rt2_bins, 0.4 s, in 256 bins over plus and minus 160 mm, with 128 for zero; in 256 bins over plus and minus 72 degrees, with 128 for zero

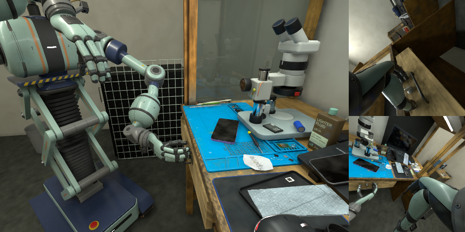R 530 -57 346, 0 0 -100, 100 0 0, 96, tips 15 -12 123, 21 106 124, 4 106 125, -13 107 122. L 661 151 59, 71 70 0, -70 71 1, 59, tips 15 -9 124, 21 -83 126, 4 -84 125, -12 -83 122. Camera 973 -270 428, -59 69 -41, 77 64 -3

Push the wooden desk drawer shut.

0 128 128 128 128 128 128 0 128 128 128 128 128 128 128 128 128 128 128 128 131 131 128 128 128 128 103 128 127 128 129 129 127 128 128 128 128 128 128
